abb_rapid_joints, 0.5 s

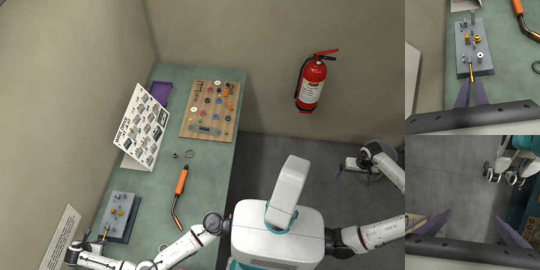R joints -16 128 24 112 -55 81 -148, 382 -336 219, 0 0 -100, 0 100 0, 128. L joints 102 137 -83 53 102 -93 98, -31 769 92, 47 1 -88, 2 -100 0, 14. Torso joints 307. Base. Camera -390 113 1600, 55 16 -82, 18 -98 -7
T_ROB_R: MoveAbsJ [-16.0,127.6,24.4,111.9,-54.9,80.8,-147.5], vmax, fine, tool0;
T_ROB_R: g_MoveTo 128.0;
T_ROB_L: MoveAbsJ [101.5,136.7,-83.1,53.2,102.1,-93.0,98.3], vmax, fine, tool0;
T_ROB_L: g_MoveTo 14.4;
Set_torso [306.6];
Set_base [0.0,0.0,0.0];

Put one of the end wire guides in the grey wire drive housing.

T_ROB_L: MoveAbsJ [101.8,136.7,-83.4,54.5,102.0,-92.6,99.6], vmax, fine, tool0;
T_ROB_L: g_MoveTo 0.0;
